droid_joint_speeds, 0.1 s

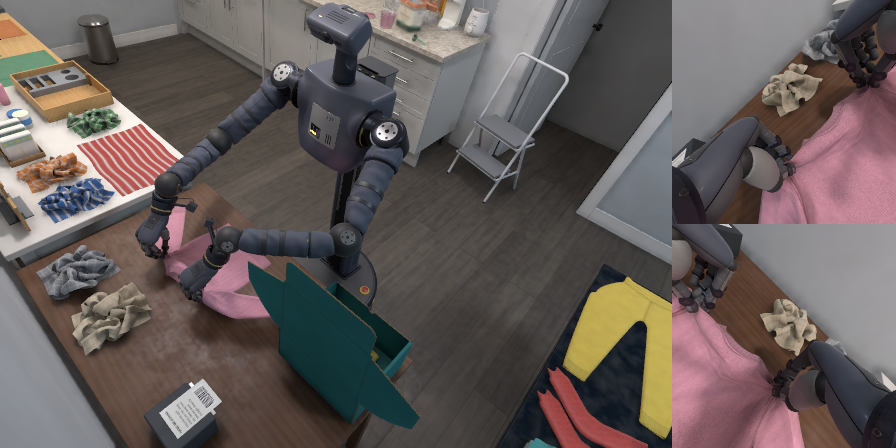R joints 49 18 -43 71 35 -64 17, 683 -108 57, -1 7 -100, 96 28 1, 0, tips 16 35 125, 22 49 125, 6 50 125, -13 47 122, -27 49 110. L joints 58 20 -63 71 40 -59 35, 678 72 55, -1 -7 -100, -97 23 -1, 0, tips 16 -33 123, 21 -47 124, 4 -44 124, -12 -47 122, -27 -49 109. Torso joints 703. Base. Camera 958 757 1057, -56 -43 -71, -69 72 11

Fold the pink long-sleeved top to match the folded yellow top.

[0.11, 0.03, 0.10, 0.12, 0.10, -0.13, 0.00, 1.00, 0.000, 0.000, 0.000, 0.000, 0.000, 0.000, 0.000, 0.000, 0.000, 0.000, 0.000, 0.000, 0.000, 0.000, 0.000, 0.12, 0.04, 0.09, 0.12, 0.05, -0.13, -0.01, 1.00, 0.000, 0.000, 0.000, 0.000, 0.000, 0.000, 0.000, 0.000, 0.000, 0.000, 0.000, 0.000, 0.000, 0.000, 0.000, 0.000, 0.000, 0.000, 0.00]
